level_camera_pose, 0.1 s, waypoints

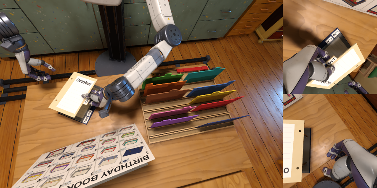R -388 554 331, 61 79 10, -59 53 -61, 31, tips 15 24 124, 21 70 125, 4 70 125, -13 71 121, -27 73 109. L -211 557 222, -93 18 31, -12 -97 22, 0, tips 19 -44 122, 23 -57 124, 5 -55 122, -13 -58 122, -28 -59 109. Base. Camera 656, 7 92 40, 100 -8 0
R403639333561579510441553439031t500500500i500500500m500500500r500500500l500500500 L447639306407518531488403522000t500500500i500500500m500500500r500500500l500500500 B500500500

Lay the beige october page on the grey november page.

Rl499500500 L448644305407518531488403522000t502476487i498513495m500509495
